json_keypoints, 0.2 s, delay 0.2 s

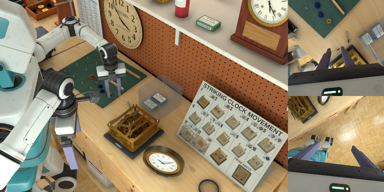R 301 -265 412, 0 0 -100, 0 -100 0, 128. L 413 247 133, 0 0 -100, 100 10 0, 41. Base. Camera 465 -866 1199, 6 71 -70, 100 -10 -1
{"right": {"points": [301.4, -265.4, 531.5, 301.4, -191.1, 411.8, 301.3, -339.1, 411.3]}, "left": {"points": [412.9, 247.6, 253.1, 443.5, 250.2, 133.2, 383.2, 244.3, 132.9]}, "base": [0.0, 0.0, 0.000]}

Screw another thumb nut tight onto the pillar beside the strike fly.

{"right": {"points": [301.5, -265.2, 531.6, 301.5, -191.0, 411.7, 301.4, -339.0, 411.5]}, "left": {"points": [389.7, 341.7, 215.3, 411.2, 362.9, 95.2, 368.2, 320.2, 95.3]}, "base": [-0.1, 0.0, 0.000]}
